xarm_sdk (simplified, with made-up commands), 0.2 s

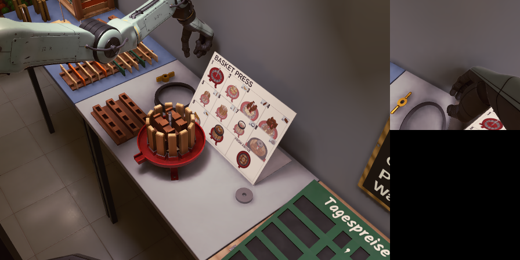R 666 501 198, -20 -6 -98, 94 27 -21, 23, tips 20 35 149, 31 77 150, 8 78 150, -13 48 80. Base. Camera 371 -740 1103, 17 68 -72, 97 -23 0
arm.set_servo_cartesian([666.0, 500.7, 198.0, -168.0, 0.0, 106.1])
arm.set_gripper_position(172)
arm.move_thumb(19.6, 35.2, 148.5)
arm.move_index(30.6, 77.4, 149.9)
arm.move_middle(7.9, 77.8, 149.7)
arm.move_ring(-13.3, 48.2, 79.8)
base.move(0.0, 0.0, 0.0)

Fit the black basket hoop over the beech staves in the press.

arm.set_servo_cartesian([666.0, 500.8, 171.3, -168.0, 0.0, 106.1])
arm.set_gripper_position(170)
arm.move_thumb(19.7, 34.9, 148.6)
arm.move_middle(7.9, 77.2, 149.8)
arm.move_ring(-13.3, 48.5, 80.2)
base.move(0.1, 0.0, 0.0)
